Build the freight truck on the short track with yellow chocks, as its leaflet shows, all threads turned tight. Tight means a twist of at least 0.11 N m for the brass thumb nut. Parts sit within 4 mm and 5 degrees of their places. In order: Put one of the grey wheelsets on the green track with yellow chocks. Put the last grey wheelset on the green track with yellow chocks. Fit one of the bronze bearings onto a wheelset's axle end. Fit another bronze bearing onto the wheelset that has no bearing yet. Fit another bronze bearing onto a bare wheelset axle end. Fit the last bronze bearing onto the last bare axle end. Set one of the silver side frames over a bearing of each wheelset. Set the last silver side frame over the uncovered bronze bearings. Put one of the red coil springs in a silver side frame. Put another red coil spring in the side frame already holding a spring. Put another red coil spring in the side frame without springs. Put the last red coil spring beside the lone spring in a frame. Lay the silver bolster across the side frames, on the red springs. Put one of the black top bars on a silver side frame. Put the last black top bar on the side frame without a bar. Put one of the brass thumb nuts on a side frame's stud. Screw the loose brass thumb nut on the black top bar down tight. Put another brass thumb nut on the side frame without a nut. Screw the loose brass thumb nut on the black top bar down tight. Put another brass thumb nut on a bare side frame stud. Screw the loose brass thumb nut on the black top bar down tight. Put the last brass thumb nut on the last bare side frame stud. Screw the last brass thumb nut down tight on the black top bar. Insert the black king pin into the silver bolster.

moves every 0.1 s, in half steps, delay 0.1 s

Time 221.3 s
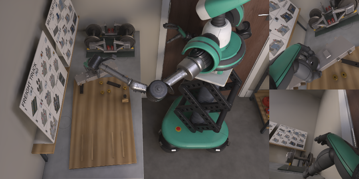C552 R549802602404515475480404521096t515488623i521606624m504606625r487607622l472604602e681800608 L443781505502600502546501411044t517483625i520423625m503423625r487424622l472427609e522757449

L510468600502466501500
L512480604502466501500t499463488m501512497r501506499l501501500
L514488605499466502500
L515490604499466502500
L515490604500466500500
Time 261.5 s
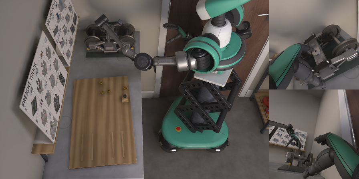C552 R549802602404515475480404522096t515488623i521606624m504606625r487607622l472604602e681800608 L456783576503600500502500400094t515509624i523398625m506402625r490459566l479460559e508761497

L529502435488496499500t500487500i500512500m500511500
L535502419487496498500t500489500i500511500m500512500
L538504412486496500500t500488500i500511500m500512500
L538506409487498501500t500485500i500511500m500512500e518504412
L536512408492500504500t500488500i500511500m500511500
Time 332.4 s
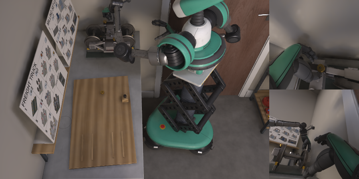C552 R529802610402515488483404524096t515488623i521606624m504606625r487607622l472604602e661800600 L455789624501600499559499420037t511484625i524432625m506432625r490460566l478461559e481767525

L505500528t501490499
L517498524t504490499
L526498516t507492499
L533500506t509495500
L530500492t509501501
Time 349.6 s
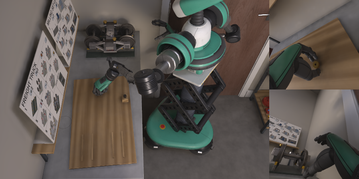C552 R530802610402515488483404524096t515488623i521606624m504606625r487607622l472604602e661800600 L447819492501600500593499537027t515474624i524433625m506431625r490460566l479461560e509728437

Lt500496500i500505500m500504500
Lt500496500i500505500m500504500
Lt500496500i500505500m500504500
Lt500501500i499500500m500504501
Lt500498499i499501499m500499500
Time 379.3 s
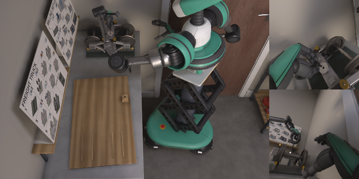C552 R530802611402515488483404524096t515488623i521606624m504606625r487607622l472604602e661800600 L455779598503600506485506401010t515466624i523440625m506443625r490457556l478458551e475763498

L497534500
L498524499
hold
L500502500
hold
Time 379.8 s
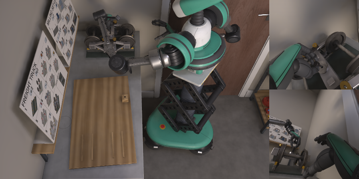C552 R530802610402515488483404524096t515488623i521606624m504606625r487607622l472604602e661800600 L455785598502600506485506401010t514466624i523440625m506443625r490457556l478458551e475765498

hold
L500502500
L497504500497500498500t501487496
L496506502
L499508502498500499500
L500510500
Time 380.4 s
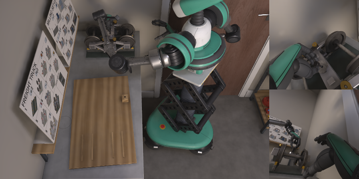C552 R529802610402515488483404524096t515488623i521606624m504606625r487607622l472604602e661800600 L454786598503600505485505401010t515466624i523440625m506443625r490457556l478458551e475765499

L500510500
L500510500
L502510501
L500508500
L500510500
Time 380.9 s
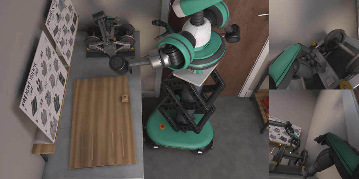C552 R529802610402515488483404524096t515488623i521606624m504606625r487607622l472604602e661800600 L454789599503600504485505401010t515466624i523440625m506443625r490457556l478458551e475766498

L501510498
L501510498
L500510500
L500510500
L502508501
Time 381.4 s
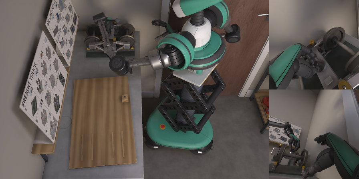C552 R530802610402515488483404524096t515488623i521606624m504606625r487607622l472604602e661800600 L454792598503600504485505401010t515466624i523440625m506443625r490457556l478458551e476768498

L500508500
L501508498
hold
hold
hold
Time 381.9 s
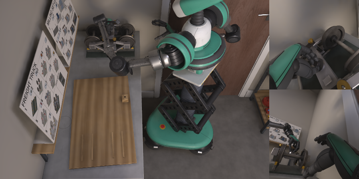C552 R530802610402515488483404524096t515488623i521606624m504606625r487607622l472604602e661800600 L454794598503600505485505401010t515466624i523440625m506443625r490457556l478458551e476768498

Lt500493498i500503499m500504498
Lt501500500i500501500m500501500
Lt500501500i500499500m500499500
Lt500502500i500498500m500498500
Lt500502500i500498500m500498500
Lt500503500i500497500m500497500
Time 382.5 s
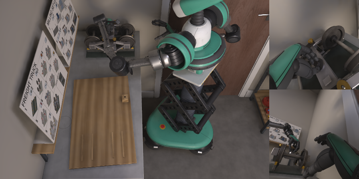C552 R530802610402515488483404524096t515488623i521606624m504606625r487607622l472604602e661800600 L454794598503600505485505401013t515468624i524439625m506441625r490457556l478458551e476768498

Lt500510500i500491500m500489500r500502504l500501503
Lt500518500i500486500m500484500
Lt500521500i500487500m500485500r500502507l501502506
Lt500512500i500493500m500492500r500500504
Lt500502500r500500504l500500503
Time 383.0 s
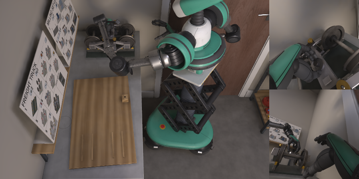C552 R530802610402515488483404524096t515488623i521606624m504606625r487607622l472604602e661800600 L454794598504600504485505401043t515483624i524425625m507426625r490459560l478460555e476768498

Lt500497500r500500502l500500502
L500486500t500496500r500500502
L500464500r500500502e493480503
L502444501l501500501
L500434500r500501501
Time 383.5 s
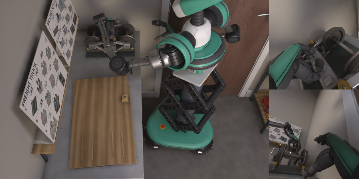C552 R529802610402515488483404524096t515488623i521606624m504606625r487607622l472604602e661800600 L454791598503600505485505401046t515484624i524423625m507423625r490459565l478461559e475766498

L507430500
L520432502
L535436503
L545442502
L542454500
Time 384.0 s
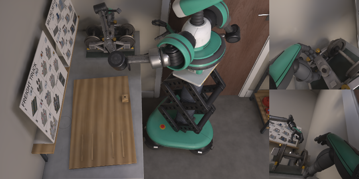C552 R529802610402515488483404524096t515488623i521606624m504606625r487607622l472604602e661800600 L460771599503600505485505401046t515484624i524423625m507423625r490460566l479461559e474759501

L532470500
L517482500
hold
L500498500
hold
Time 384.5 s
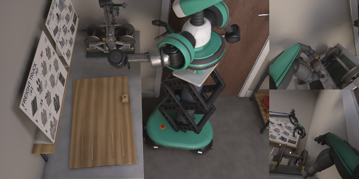C552 R530802610402515488483404524096t515488623i521606624m504606625r487607622l472604602e661800600 L465765599503600504485505401046t515484624i524423625m507423625r490460566l479461559e474757501

hold
hold
hold
hold
hold
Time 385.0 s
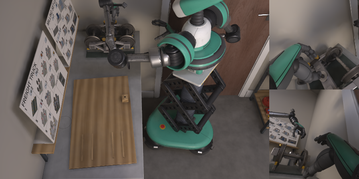C552 R530802610402515488483404524096t515488623i521606624m504606625r487607622l472604602e661800600 L465765599503600504485505401046t515484624i524423625m507423625r490460566l479461559e474757501

hold
hold
hold
hold
hold
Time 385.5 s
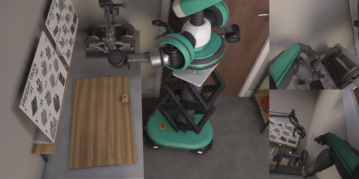C552 R530802610402515488483404524096t515488623i521606624m504606625r487607622l472604602e661800600 L465765599503600504485505401046t515484624i524423625m507423625r490460566l479461559e474757501

done
